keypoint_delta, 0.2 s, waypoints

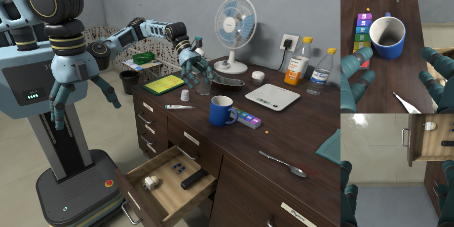R -193 244 381, 0 100 0, 77 0 63, 112, tips 19 -66 131, 19 66 131, -19 66 131, -19 -66 131. L 118 314 689, 44 68 -58, -80 0 -60, 60, tips 19 38 131, 19 -39 131, -19 -40 131, -19 39 132. Camera 1222, 0 56 83, 100 0 0

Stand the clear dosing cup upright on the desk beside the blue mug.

R500500501501501499501500499 L482472503471552562451553553t500497500i500504500m500505500r500495500
